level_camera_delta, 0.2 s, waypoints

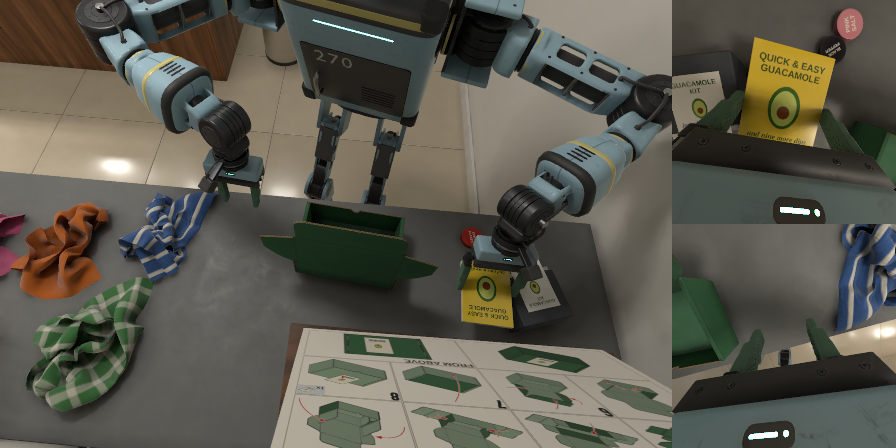R -193 759 436, -4 99 -16, -98 -1 17, 60. L 346 785 243, -4 91 -40, -99 1 12, 104. Base. Camera 896, 3 90 44, 100 -3 0

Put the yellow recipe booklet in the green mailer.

R500500500 L484493552501502500493
